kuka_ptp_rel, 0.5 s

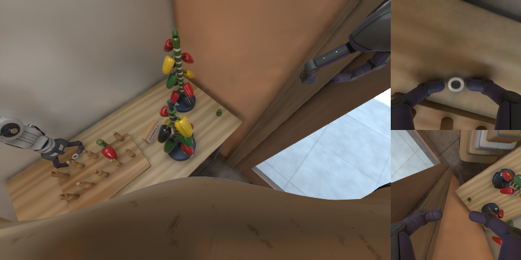R joints 159 44 -117 133 -74 41 84, 287 -279 1218, 15 0 -99, -4 100 0, 39, tips 0 -28 130, 0 27 131. L joints 73 63 -126 71 -38 7 -105, 298 549 781, 0 0 -100, 87 -50 0, 32, tips 0 24 130, 0 -25 131. Torso joints 588. Base. Camera 79 -2 1437, 45 -3 -89, -6 -100 0

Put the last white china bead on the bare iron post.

R: GRIP(39.5)
L: GRIP(7.6)
L: SET_thumb({thumb_x 0.0, thumb_y -4.0, thumb_z 0.0})
L: SET_index({index_x 0.0, index_y 5.7, index_z 0.0})
